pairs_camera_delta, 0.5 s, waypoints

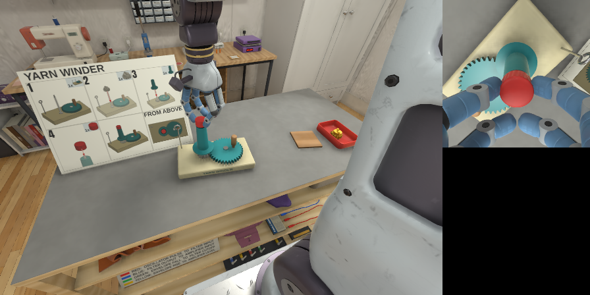R -47 -84 495, 0 72 69, -83 -39 40, 23, tips 19 -19 147, 18 21 147, -18 9 143, -18 -8 143. Camera 451, 0 -72 -69

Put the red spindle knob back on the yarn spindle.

position x=+6 y=+3 z=-3 rotation rx=+0.0 ry=+16.2 rz=+15.7 grip=-16 thumb thumb_x=+0 thumb_y=+15 thumb_z=-6 index index_x=-2 index_y=-23 index_z=-9 middle middle_x=+0 middle_y=-9 middle_z=-4 ring ring_x=+0 ring_y=+10 ring_z=-4
